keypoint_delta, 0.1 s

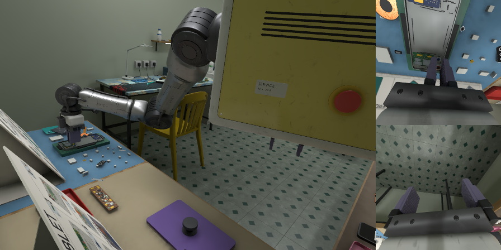R 433 402 843, 0 100 0, 92 0 -40, 94. L -402 408 802, 0 100 0, 71 0 -71, 11. Base. Camera 1310, 3 37 93, 100 -9 0

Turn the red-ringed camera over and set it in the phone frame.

R500500500501500500501500500 L494501494497500503503500496 B500500500
